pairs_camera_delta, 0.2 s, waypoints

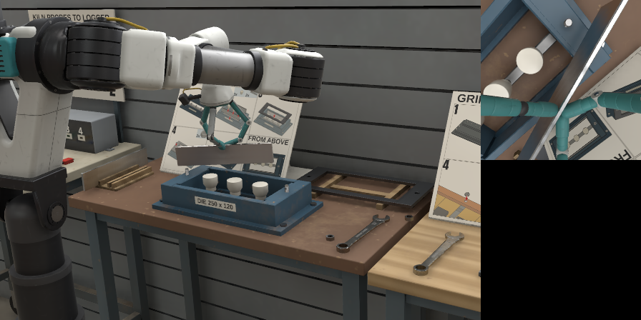R -38 -11 1730, 13 91 39, 30 -41 86, 2, tips 0 -10 166, 5 4 166, -3 4 167. Base. Camera 1467, -6 -95 -30

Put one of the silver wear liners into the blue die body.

position x=+53 y=+7 z=-29 rotation rx=+2.2 ry=+12.7 rz=+4.8 grip=-2 thumb thumb_x=+0 thumb_y=+11 thumb_z=-7 index index_x=-11 index_y=-7 index_z=-7 middle middle_x=+12 middle_y=-9 middle_z=-9 | base forward=+0 left=+0 turn_left=+0.0
